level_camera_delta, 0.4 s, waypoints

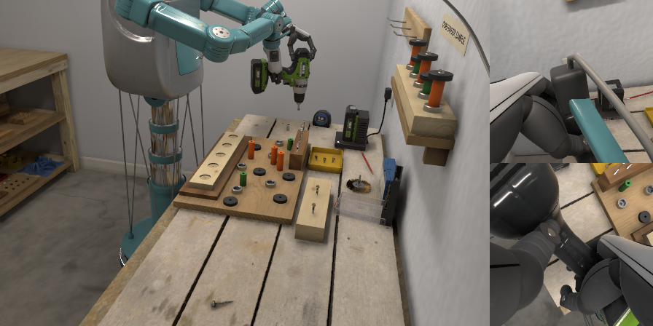R 130 439 1706, -1 68 74, 13 73 -67, 9, tips 14 36 118, 22 77 121, 5 44 100. L 231 363 1681, 7 87 -49, -99 0 -13, 52, tips 15 -13 124, 16 -79 125, 1 -79 125. Base. Camera 648, 1 44 90, 100 -3 0

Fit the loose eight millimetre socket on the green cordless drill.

R499503499499500501574t487459504i498531499m496536521 L499496500499500500485t506443474i503539487m504522493
